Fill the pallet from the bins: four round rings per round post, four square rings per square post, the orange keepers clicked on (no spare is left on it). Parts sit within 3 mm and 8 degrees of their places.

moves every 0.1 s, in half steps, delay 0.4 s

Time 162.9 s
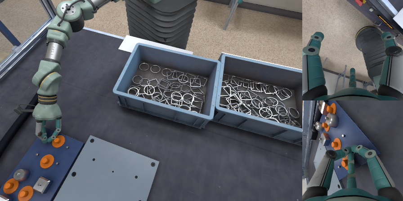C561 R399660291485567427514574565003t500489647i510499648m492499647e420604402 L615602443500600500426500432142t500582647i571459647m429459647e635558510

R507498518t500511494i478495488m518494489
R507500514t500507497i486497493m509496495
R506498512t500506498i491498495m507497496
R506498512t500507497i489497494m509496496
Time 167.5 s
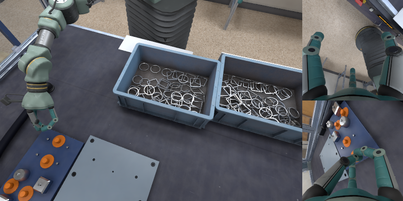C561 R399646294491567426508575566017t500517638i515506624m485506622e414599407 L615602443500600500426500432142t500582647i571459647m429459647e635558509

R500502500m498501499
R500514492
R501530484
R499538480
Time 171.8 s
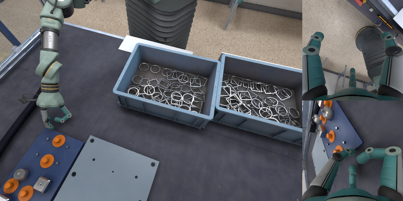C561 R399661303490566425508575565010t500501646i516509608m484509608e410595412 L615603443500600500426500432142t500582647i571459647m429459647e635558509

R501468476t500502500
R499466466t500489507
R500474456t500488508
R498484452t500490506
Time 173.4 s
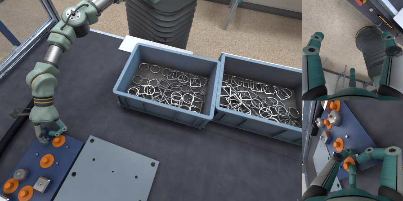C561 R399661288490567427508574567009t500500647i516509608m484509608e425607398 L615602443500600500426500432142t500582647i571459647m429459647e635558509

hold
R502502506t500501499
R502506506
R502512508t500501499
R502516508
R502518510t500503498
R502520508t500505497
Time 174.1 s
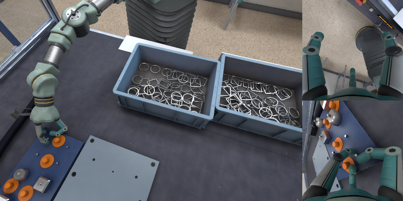C561 R399661288490567426508574567010t500499647i516509608m484509608e424607398 L615602443500600500426500432142t500582647i571459647m429459647e635558509

R502522508502500500500t500506497m500501500
R502522506t500507497
Rt500508496
Rt500510496i500501501
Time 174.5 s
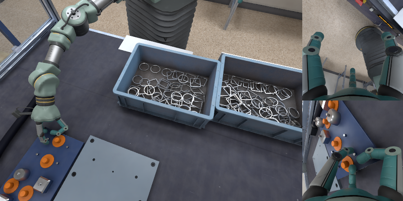C561 R399662290490566426508575566013t500494649i516509608m484509608e423607399 L616602443500600500426500432142t500582647i571459647m429459647e635558509

Rt500511495
Rt500513494i501502501m500502501
Rt500514493
R502520504t500515493i501503501m500502502
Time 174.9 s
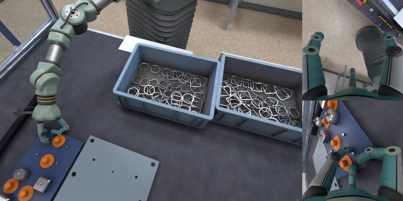C561 R399662290490566425508575565014t500492650i516509608m484509607e422607400 L616603443500600500426500432142t500582647i571459647m429459647e635558509

R502522510t500516492
R501522516t500517491m500502502
Rt500519490i500503502m500503501
Rt500520489
Rt500522488
Rt500523487
Rt500524486i500504502m500503502
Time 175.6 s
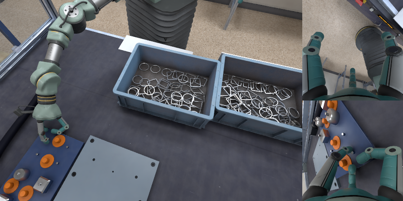C561 R399662291490566425508575565015t500491651i516508608m484509608e420605401 L616603443500600500426500432142t500582647i571459647m429459647e635558509

R504522508t500525486
R503522514t500526485
R503524520t500527484
R503522520t500528483
R503522518i501505502
Rt500530482
Rt500531481
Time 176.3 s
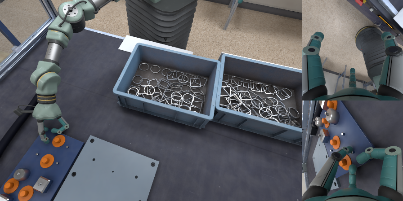C561 R399662291490566425508575565015t500491651i516508608m484510608e419604402 L616603443500600500426500432142t500582647i571459647m429459647e635558509

Rt500533479i500506503m499500500
Rt500533478
R503520522t500534478i500507503
R503520528t500534477m500499500
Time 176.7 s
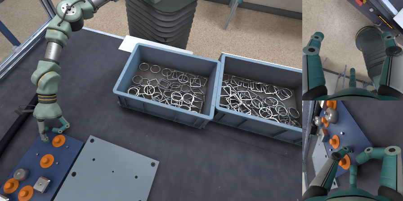C561 R399662292490566425507575565016t500490652i516508608m484511609e419604403 L616603443500600500426500432142t500582647i571459647m429459647e635558509

R503520528t500535476m500499499
Rm500498499
R501520524t500536475i500508503
Rt500536474
hold
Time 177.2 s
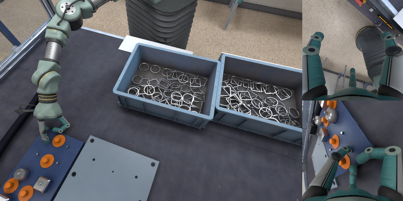C561 R399662293490566425507575565017t500489652i516508608m483511609e418603404 L616603443500600500426500432142t500582647i571459647m429459647e635557509

hold
R501520524t500538472i501508504
R501520532t500538471
R501520534t500538471
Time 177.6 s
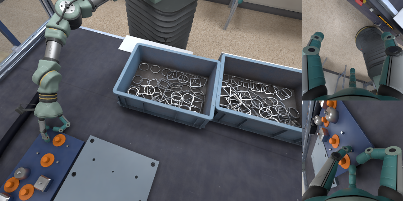C561 R399662293490566425507575566016t500489652i516508607m483509608e417602404 L616603443500600500426500432142t500582647i571459647m429459647e635557510

Rt500538471i500508504
hold
R503524516m501500500
Rt500534473
Rt500534474
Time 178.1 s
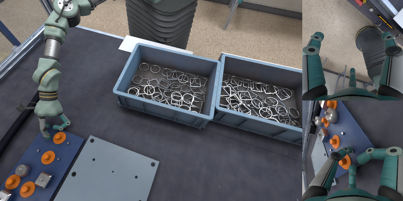C561 R399662296490566426507575566015t500493650i517511608m483509608e416601406 L616602443500600500426500432142t500582647i571459647m429459647e635557509

Ri499505504
R503524520m500501500
R503524528t500534475i499504504
R503524536t500534475i499504503
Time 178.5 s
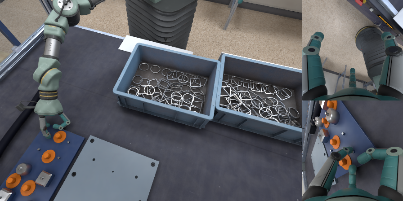C561 R399662296489566426507575566014t500493650i516511608m484509608e416600406 L616603443500600500426500432142t500582647i571459647m429459647e635557509

R504522542t500534475m500501501
R504520548t500535475
R502520550
R496520550m500499500e483484523
R495526538t500529477i500501500
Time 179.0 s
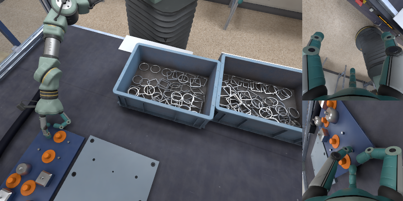C561 R399662297490566425506575566015t500490651i516508609m484510608e414598407 L616603443500600500426500432142t500582647i571459647m429459647e635558509

R503532520t500523478i501497498
Rt500523479i501496497
R504532510t500522480
hold
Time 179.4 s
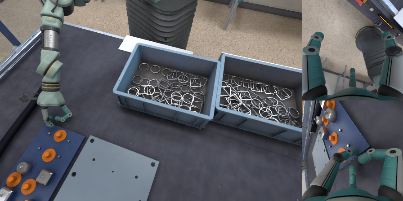C561 R399660305490565424508576564013t500504644i515514611m484509609e410594413 L616602444500600500426500432142t500582647i571459647m429459647e635558509

Rt500521482
Rt500521483
R504524508t500520484
R504510506
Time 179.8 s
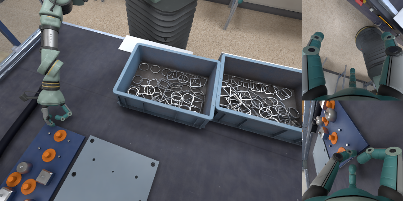C561 R399660305490565424508576564013t500505643i516510608m484509609e409593413 L616603443500600500426500432142t500582647i571459647m429459647e635558509

R504496496t500520485
R503484486t500517487
R501478472t500513490
R497468462t500489509
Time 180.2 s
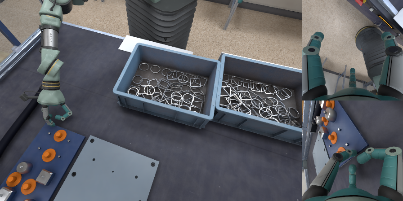C561 R399660305490565425508576565014t500507642i516510608m484509609e409592413 L616602443500600500426500432142t500582647i571459647m429459647e635558509

R500476458t500483514
R500486458t500482513
R499498466t500487509
R499510482t500492505
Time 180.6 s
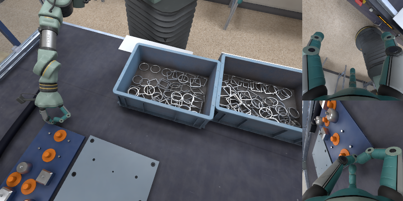C561 R399657300491567427508574567024t500522631i516510608m484509609e411595411 L615602443500600500426500432142t500582647i571459647m429459647e635558509

R500516498
R500516506
R502510508
R500504506
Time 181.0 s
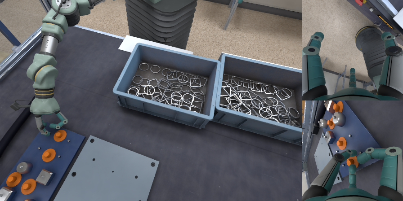C561 R399658293491567427508574567010t500501646i516510608m484509609e417601405 L615602443500600500426500432142t500582647i571459647m429459647e635558509

R500500504
hold
hold
hold
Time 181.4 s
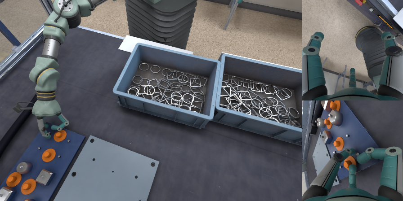C561 R399660294490567426508574567010t500501647i516510608m484509609e417601405 L615602443500600500426500432142t500582647i571459647m429459647e635558509

hold
R498496504
R494496506
R496498506
R498500508
R502502508
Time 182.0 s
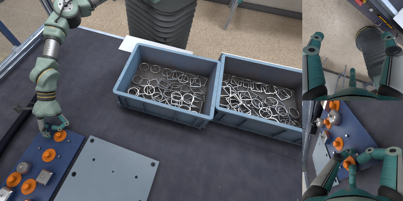C561 R399660294490567426508574567010t500501647i516510608m484509609e417601404 L615602443500600500426500432142t500582647i571459647m429459647e635558509

R500504508
R500508508
R500514508t500501499
R502518510
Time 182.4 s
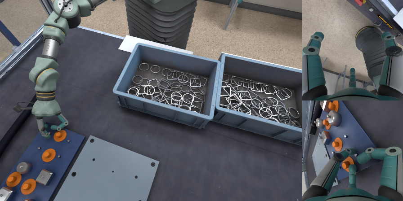C561 R398661294490567426508574567010t500500647i516510608m484509609e416601405 L615602443500600500426500432142t500582647i571459647m429459647e635558509

R502524510t500504498
R502526510t500506497
R502528512
R501530514m500501500
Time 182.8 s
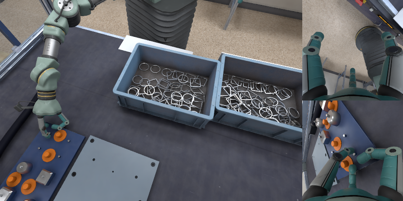C561 R398661296490566426508575566013t500495649i516510608m484509609e416601405 L616602443500600500426500432142t500582647i571459647m429459647e635558509

R501532516t500510495
R501532518t500512494m500503501
R501530518t500515493i501503502
R501528514t500518492i501504503m500504502
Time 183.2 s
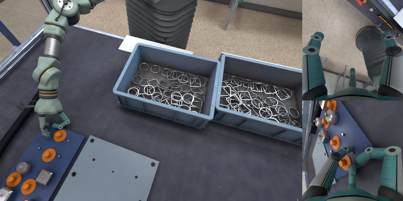C561 R399662297490565425508576565014t500490651i516508607m484507608e415600406 L616603443500600500426500432142t500582647i571459647m429459647e635558509

R502526512t500521490i502505504
Rt500523489i502506504m499500500
Rt500525488i502507505
Rt500527486
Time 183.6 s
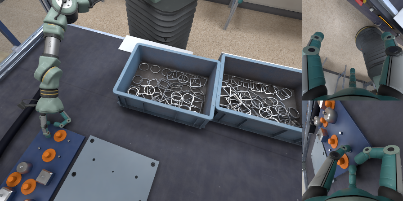C561 R399663298490565425507576565018t500485653i516505606m484511608e414599407 L616603443500600500426500432142t500582647i571459647m429459647e635558509

Rt500528485i502508505m500499500
R501526518t500530484i502509505
R501526524t500531483i502509505
R503526528t500532482i503510506
R503526534t500534481i503511506
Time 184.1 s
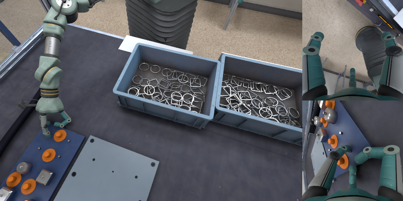C561 R399663298490565425507576565018t500486652i516505606m483510608e414599407 L616603443500600500426500432142t500582647i571459647m429459647e635558509

R503526538t500536479
R503526540t500539477i503512506
R505526540t500540476i503512506
R505526538t500540475i503513506
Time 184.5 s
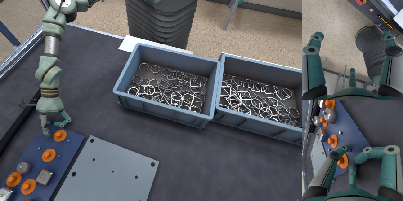C561 R399663299490565425506576565019t500484653i516505607m483510608e413597408 L616603443500600500426500432142t500582647i571459647m429459647e635558509

R505530528t500537475i501512506
Rt500537475
Rt500537473i500511506
hold
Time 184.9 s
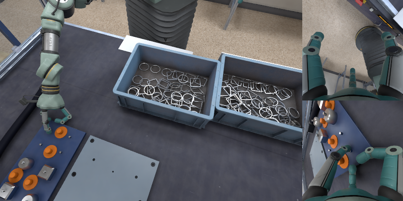C561 R398662303489566426506575566018t500487652i517509608m483510608e411594411 L616602443500600500426500432142t500582647i571459647m429459647e635558509

Rt500537473i499511506
Rt500537472
R505532526
R505534532i498511506
R505536538
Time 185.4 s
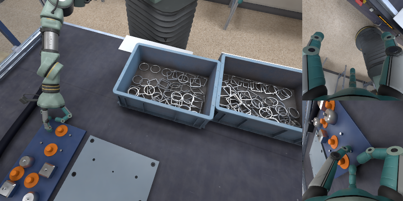C561 R398662304489566426506575566018t500488652i517509608m483510608e411593411 L616603443500600500426500432142t500582647i571459647m429459647e635558509

R506534542t500538473i498511505
R506534542
R505534540
R501534532i499512505
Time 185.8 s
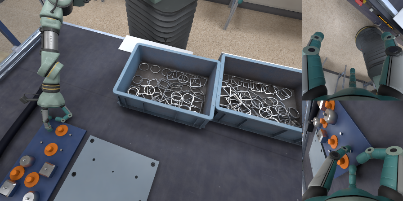C561 R399663305489566426505575566018t500486652i516508608m483510608e411591412 L616603443500600500426500432142t500582647i571459647m429459647e635558509

R501534532t500537474
R501534532
R501534534
Rm501499500
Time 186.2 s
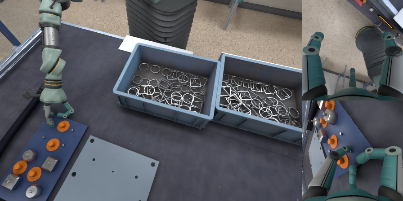C561 R399662310489566426505575566017t500488651i516508608m483510608e409588414 L616602443500600500426500432142t500582647i571459647m429459647e635557509

R499534522t500537475
hold
Ri499513505m501500500
Rt500537475
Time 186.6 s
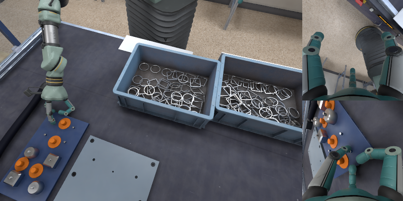C561 R400662313489567426505575566017t500487652i516508608m483509608e408587417 L616603443500600500426500432142t500582647i571459647m429459647e635558509

hold
R497534522
R499534528t500537476i499514505
R499534534
R498498504500500500500t500538475
Ri499516506
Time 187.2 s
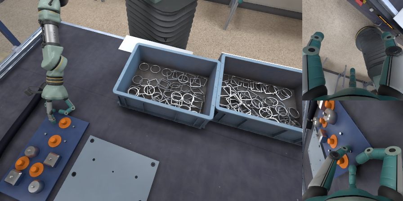C561 R400663313489567426505575566017t500487652i516508608m484509608e408587417 L616603443500600500426500432142t500582647i571459647m429459647e635558509

Ri500515505m499500500
hold
Ri501508504
R497510516498502494500t500532476i501506504
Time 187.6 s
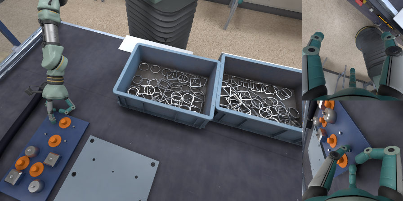C561 R400662312488567427503574567016t500491651i514514609m484509608e408586417 L615602443500600500426500432142t500582647i571459647m429459647e635558509

R497518518498502490500i501505503
R495524520497504486500i501504503
R497536522t500532477i501504503
R499544522498502490500i501504504
